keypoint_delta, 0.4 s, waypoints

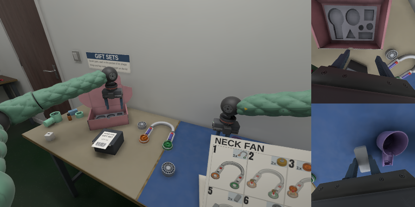R 343 492 522, 0 100 0, 96 0 -27, 30. L -259 403 727, 0 100 0, 100 0 8, 76. Base. Camera 551, 0 46 89, 100 0 0

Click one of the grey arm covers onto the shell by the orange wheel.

R429451525531501491472501506 L499500500 B500500500
